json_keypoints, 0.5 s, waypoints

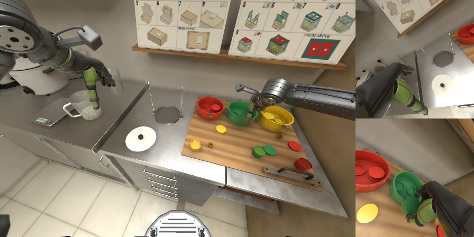R 538 -345 124, 0 0 -100, 88 -47 0, 33, tips 15 13 125, 15 78 125, 6 44 67, -10 41 59, -22 41 54. L 433 228 317, 0 0 -100, -100 0 0, 96, tips 15 12 123, 21 -106 124, 4 -106 125, -13 -107 122, -28 -104 102. Base. Head 0 46. Camera 107 -4 541, 69 0 -72, 0 -100 0
{"right": {"points": [538.1, -344.9, 244.3, 514.9, -332.4, 124.2, 561.5, -357.3, 124.3], "thumb": [15.1, 13.0, 124.6], "index": [14.9, 77.7, 125.1], "middle": [6.5, 44.0, 66.7], "ring": [-10.4, 41.4, 59.4], "little": [-21.7, 41.1, 53.7]}, "left": {"points": [432.6, 227.6, 437.2, 374.7, 227.7, 317.2, 490.7, 227.8, 317.3], "thumb": [15.0, 12.0, 123.1], "index": [21.1, -105.6, 124.2], "middle": [4.0, -106.2, 125.3], "ring": [-12.5, -106.9, 121.5], "little": [-28.1, -104.4, 102.2]}, "base": [0.0, 0.0, 0.000], "head": [0.000, 0.800]}

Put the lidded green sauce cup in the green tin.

{"right": {"points": [627.2, -403.5, 237.5, 609.7, -398.4, 117.4, 646.6, -409.2, 117.7], "thumb": [15.4, 19.0, 124.3], "index": [16.0, 72.4, 125.3], "middle": [6.5, 44.0, 66.6], "ring": [-10.6, 41.6, 59.2], "little": [-21.2, 41.1, 53.6]}, "left": {"points": [432.9, 227.8, 437.0, 374.9, 228.0, 317.0, 490.9, 228.1, 317.0]}}
